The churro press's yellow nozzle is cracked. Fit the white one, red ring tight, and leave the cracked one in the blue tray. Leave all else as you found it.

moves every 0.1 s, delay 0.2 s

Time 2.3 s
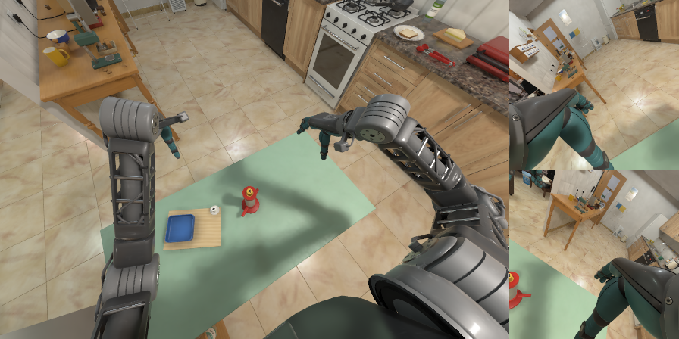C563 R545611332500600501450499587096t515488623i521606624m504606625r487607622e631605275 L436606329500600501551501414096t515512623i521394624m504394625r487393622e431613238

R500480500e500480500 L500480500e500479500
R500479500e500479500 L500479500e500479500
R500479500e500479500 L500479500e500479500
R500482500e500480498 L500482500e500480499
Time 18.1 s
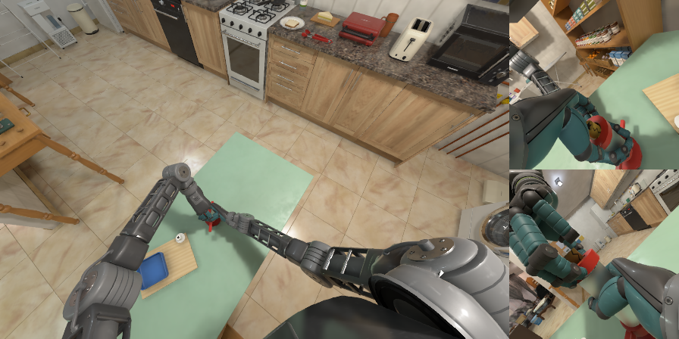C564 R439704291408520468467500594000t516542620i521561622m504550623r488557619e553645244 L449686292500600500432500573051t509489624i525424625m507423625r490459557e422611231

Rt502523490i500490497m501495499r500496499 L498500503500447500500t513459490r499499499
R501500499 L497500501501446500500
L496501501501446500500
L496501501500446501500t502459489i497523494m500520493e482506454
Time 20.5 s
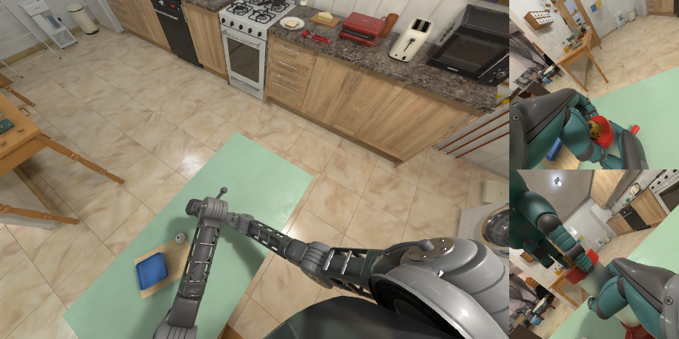C564 R439704291407520468467500595000t516541621i521559622m505549623r488556619e553645243 L448685294501600501596499471051t514491624i525425625m506425625r489457556e452644197

L505503502499527500500t499504500i501496500m500495500e474497487
L503502502499543500500t500508499i500488500m500489500r500501503e454493478
L499500500500552500500t501504500i499487500m500489500r500501505
L499499500500554500500t501500500i499492500m500493500r501501505
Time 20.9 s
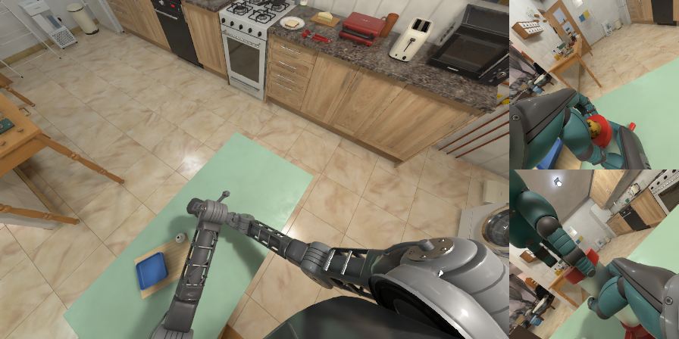C564 R440704291407520468468500595000t516541621i521559622m505549623r488556619e554645243 L449686294500600500588500453058t514494624i525421625m506420625r489457556e447644194

L500499501500554499500t500497500i499499500r501501506e447475485
L500498501500554499500t500497500
Rt501523490r500498499 L498498501500553499500r500501504
L499499501500551499500t500499500
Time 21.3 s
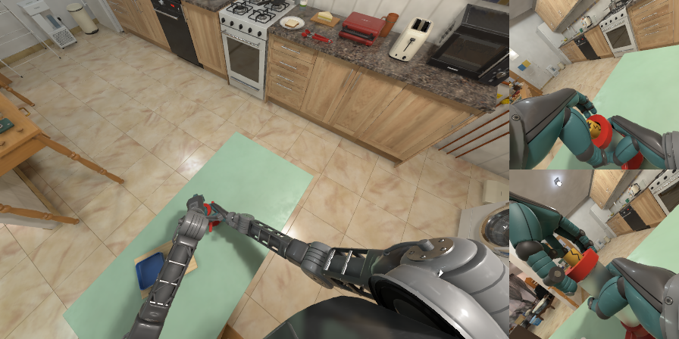C564 R439703291407520468468500595000t516541621i521559622m505549623r488556619e554645243 L450686294500600500532500405071t515497624i524410625m506411625r490459562e425637185

L499498502501549499500
L499498501501546499500
L499499501500545499500
L501500501499545499500
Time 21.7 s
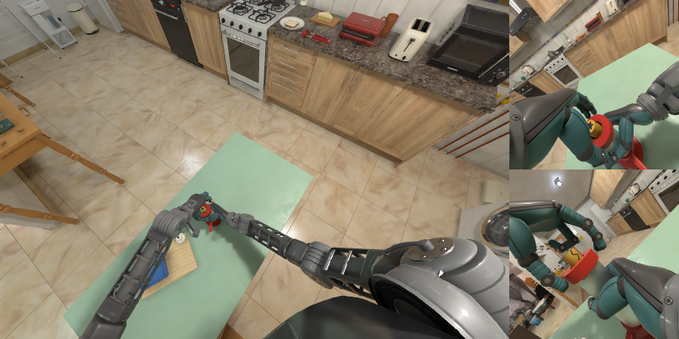C564 R439704291407520468468500595000t516541621i521559622m505549623r488557618e553645243 L450686294499600500460500409069t515495624i523411625m506411625r490460566e408624189

L501499501500546499500
L502499500500549499500
L502499500500552500500
L502499501500554500500
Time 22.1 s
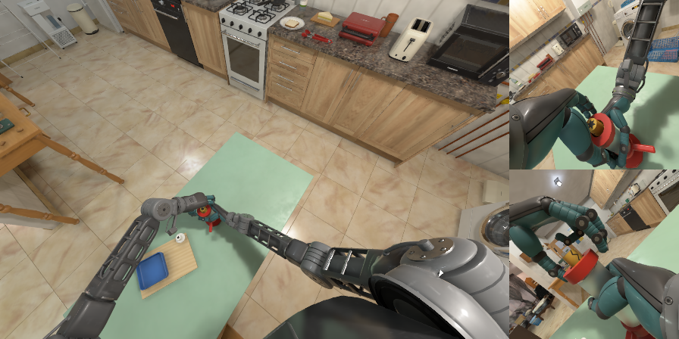C564 R439704291407520468468500595000t516541621i521559622m505549623r488557618e553645243 L449686294500600500412500452069t515495624i523411625m506411625r490460566e406618201

L501500500500554500500
L501500500499553500500
L502499500499553501500e528481547
L502499500500554501500
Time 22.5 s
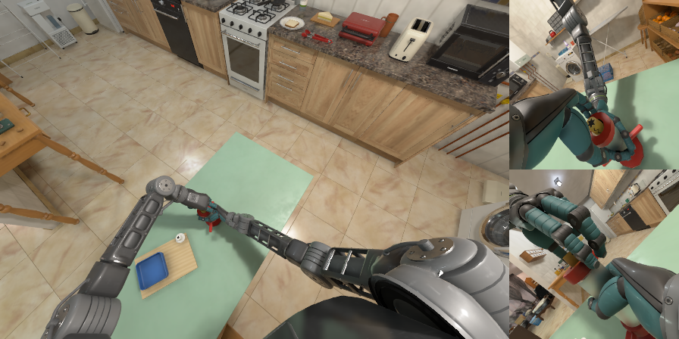C564 R439704291407520468468500595000t516541621i521559622m505549623r488557618e553645243 L449686294501600501403500526069t515495624i523411625m506411625r490460566e414614219

L500499500500549501500
L500500500499530501500
L499500500499511502500
hold
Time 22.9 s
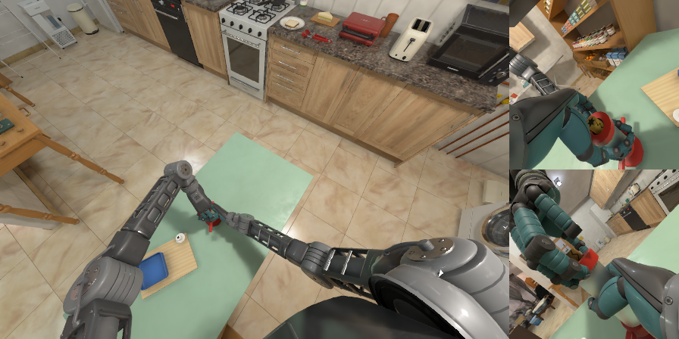C564 R439703291407520468468500595000t516541621i521559622m505549623r488557618e554645243 L450685294502600501447500585069t515495624i523411625m506411625r490460566e425608235

hold
Lt500494500i500504500m500505500
L500500500500500500500
Lt500494500i500504500m500505500
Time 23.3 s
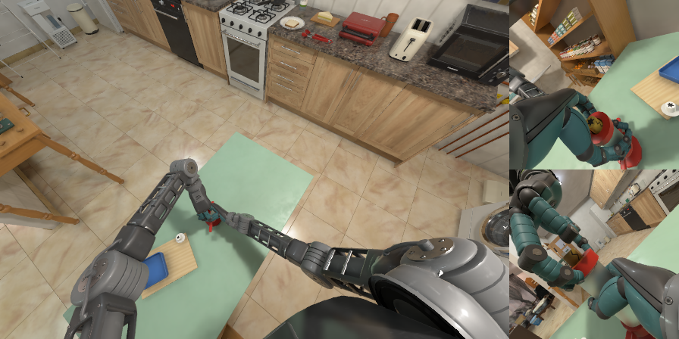C564 R439703291407520468468500595000t516541621i521559622m505549623r488557618e554645243 L449686294500600500455500589069t515495624i523411625m506411625r490460566e427607237

Lt500495500i500499500m500505500
Rt502522491m500494497 Lt500495500i500499500m500505500
Lt500496500m500505500
Lt500496500m500499500
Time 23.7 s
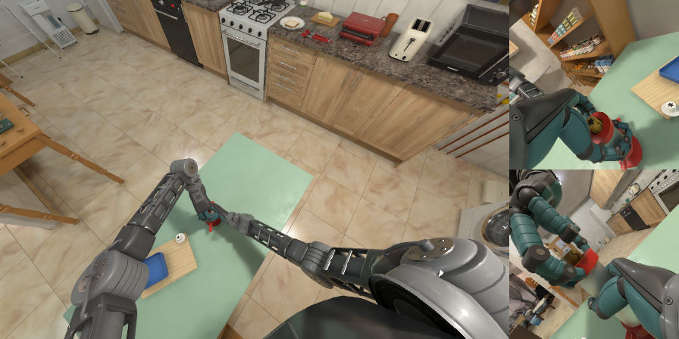C564 R439703291407520468468500595000t516541621i521559622m505549623r488557618e554645243 L449686294500600500455500589058t515489624i524414625m506417625r490460566e427607237

Lt500492499i500504500m500504499
Lt502477496i499512499m500512497r500500497
Lt503464490i499519498m500520495
Lt503463489i499520498m500520495r500500497
Lt504461488i499521497m500522494r500500497
Li498521497
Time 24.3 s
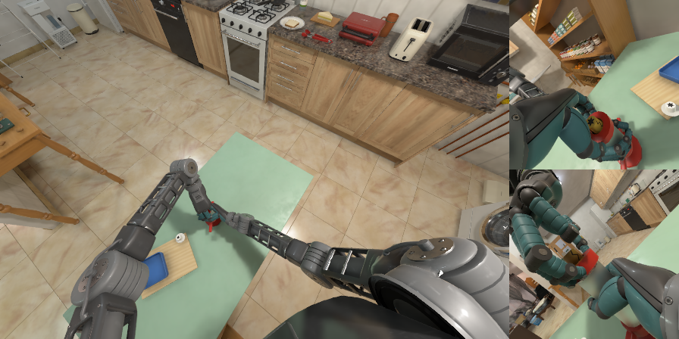C564 R439703291407520468467500595000t516541621i521559622m504549622r488557618e554645243 L449686294500600500455500589051t515484624i524416625m506419625r490460564e427607237

Lm499521494r500500497
Lr500499497
hold
hold
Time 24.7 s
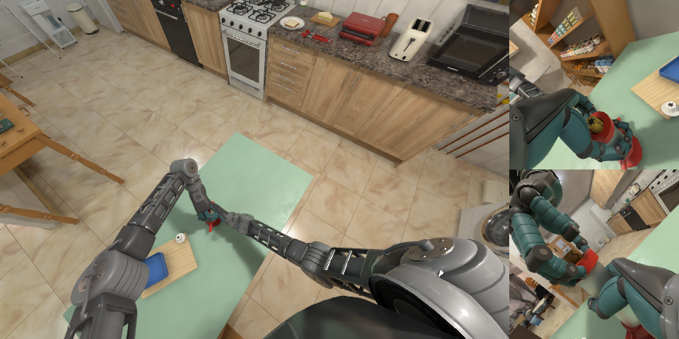C564 R439703291407520468467500595000t516541621i521559622m504549622r488557618e554645243 L450686294500600500455500589050t514483624i524416625m506420625r490460560e427607237

L499500500500486500500r500499498
L499500500500465500500e480506482
L498500500500451500500
L497500500500446500500t505461487r500499499
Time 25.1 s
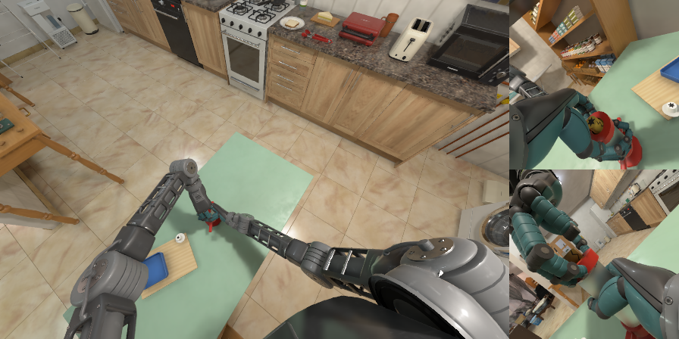C564 R439703291407520468467500595000t516541621i520559622m504549622r488557618e554645243 L450686294500600500449500586050t514483624i524416625m506420625r490458558e426608236

L498500499500445499500
L497500499500445499500e470512450
L497500498500445499500
L498500498500445500500
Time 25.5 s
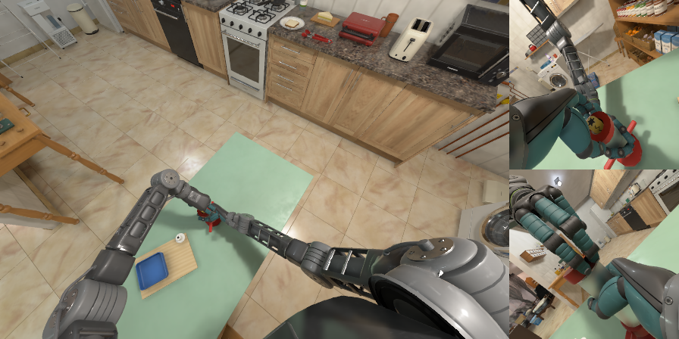C564 R439704291407520468467500595000t516541621i520559622m504549622r488557618e554645243 L449686294499600500404499529050t514483624i524416625m506420625r490457556e414613221

L499500498501447500500
L499501498501452500500
L499501498501455499500e496508467
L500501498501457499500
